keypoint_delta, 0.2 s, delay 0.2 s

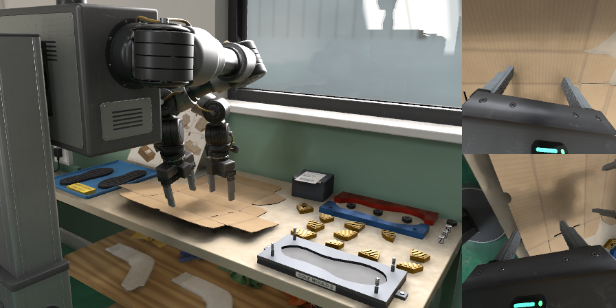R -140 449 1195, 13 96 26, 61 -28 74, 80. L -27 510 1381, 6 100 5, 63 0 -78, 97. Base. Camera 1346, 0 26 97, 100 -1 0

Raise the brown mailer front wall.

R514553488476497526475492525 L407477486519498514493498503 B500500500
